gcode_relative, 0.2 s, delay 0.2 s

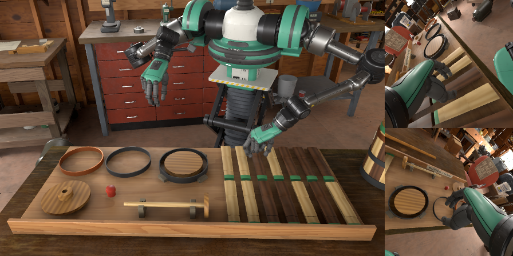R 482 -147 1001, 0 0 -100, 100 0 0, 32, tips 15 23 124, 24 70 125, 6 70 125, -10 40 66, -21 39 59. L 382 197 816, 0 0 -100, -41 91 0, 40, tips 15 -19 124, 24 -74 125, 6 -74 125, -10 -40 66, -21 -39 60. Base. Camera 1251 368 1440, -76 -38 -52, -45 90 -1

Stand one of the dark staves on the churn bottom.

T1 G91 G1 X0.0 Y0.0 Z0.0 A0.0 B0.0 C0.0 S32.3
T2 G91 G1 X0.2 Y0.0 Z-4.6
